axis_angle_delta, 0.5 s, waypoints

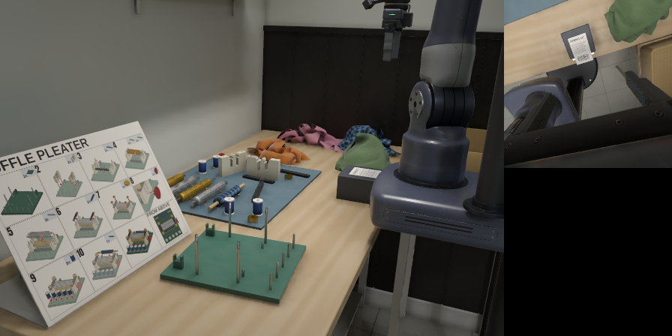R 218 -256 416, 0 0 -100, 0 -100 0, 110. Base. Camera 5 1119 510, 40 -87 -31, -91 -42 2

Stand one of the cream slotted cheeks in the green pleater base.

position: 15.1 1.0 -12.3; rotation: 0.04 -0.45 0.89 0.3
base: 0.0 0.0 0.0
